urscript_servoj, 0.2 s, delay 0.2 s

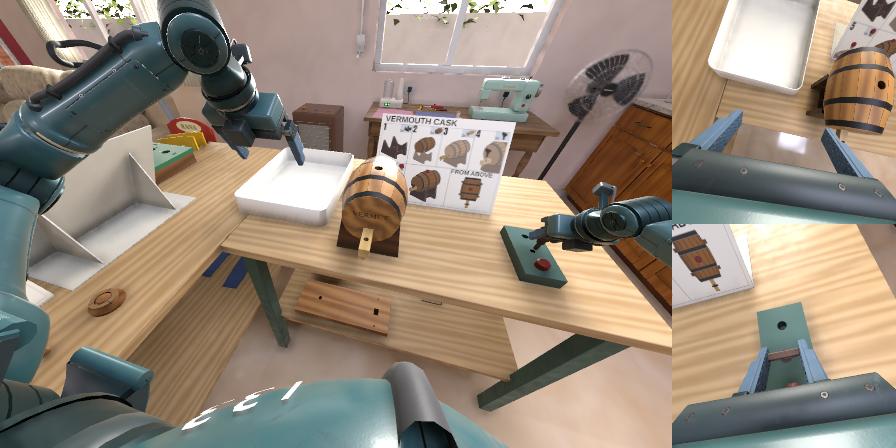R joints 64 52 -62 75 59 -57 -158, 654 -384 84, 61 0 -79, 1 -100 1, 39. L joints 95 57 -64 114 79 -100 55, 479 256 303, 50 1 -87, 3 -100 0, 110. Torso joints 349. Base. Camera 111 23 486, 73 20 -65, 27 -96 0
servoj([1.1084, 0.9104, -1.0768, 1.3156, 1.0318, -0.9933, -2.7534]) # right
rq_move(165) # right
servoj([1.6494, 0.9968, -1.1105, 1.9963, 1.3839, -1.7499, 0.9529]) # left
rq_move(0) # left
set_torso([0.349])
set_base([0.000, 0.000, 0.0000])

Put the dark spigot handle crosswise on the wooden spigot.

servoj([1.1433, 0.9157, -1.0654, 1.3307, 1.0465, -1.0425, -2.7596]) # right
rq_move(255) # right
set_base([0.000, 0.000, 0.0001])
